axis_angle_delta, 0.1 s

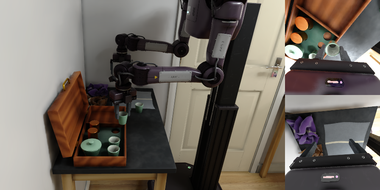R 449 -285 148, 0 0 -100, -100 0 0, 110. L 442 185 110, 0 -1 -100, -87 -50 0, 46. Base. Camera 454 1040 600, -10 -90 -41, -99 8 6

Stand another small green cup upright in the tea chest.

right position: 0.0 0.0 0.0
left position: 1.6 3.0 -0.1; rotation: 0.68 -0.57 0.47 0.1; gripper: 4.1
base: 0.0 0.0 0.0
